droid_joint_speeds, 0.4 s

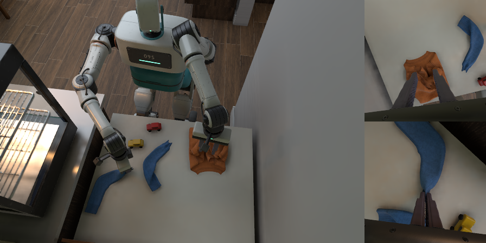R joints 91 -1 -91 46 -89 87 -79, 589 -3 764, 4 2 -100, -80 -59 -5, 3. L joints 145 -13 146 84 30 73 146, 489 330 932, 0 0 -100, -3 -100 0, 40. Torso joints 195. Base. Camera 888 300 1829, -49 -9 -87, -21 98 1

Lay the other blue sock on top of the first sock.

[0.19, 0.27, 0.12, 0.36, -0.01, -0.07, 0.08, 0.99, 0.00, 0.00, 0.00, 0.00, 0.00, 0.00, 0.00, 0.69, 0.000, 0.000, 0.000, 0.000]
